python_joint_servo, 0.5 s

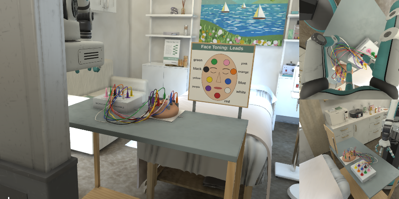R joints -27 25 120 0 35 42, 461 202 235, 0 0 -100, 96 -26 0, 86, tips 0 -51 147, 113 -37 129, 30 41 147, -30 41 147, -113 -37 129. Torso joints 877. Base. Camera -589 -612 430, 88 40 -25, 41 -91 3
arm.servo_j([-0.464, 0.436, 2.099, -0.001, 0.604, 0.731])
arm.gripper.move(0.086)
arm.move_thumb(0.000, -0.051, 0.147)
arm.move_index(0.113, -0.037, 0.129)
arm.move_middle(0.030, 0.041, 0.147)
arm.move_ring(-0.030, 0.041, 0.147)
arm.move_little(-0.113, -0.037, 0.129)
torso.move(0.877)
base.move(0.000, 0.000, 0.000)

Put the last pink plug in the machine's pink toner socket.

finish()
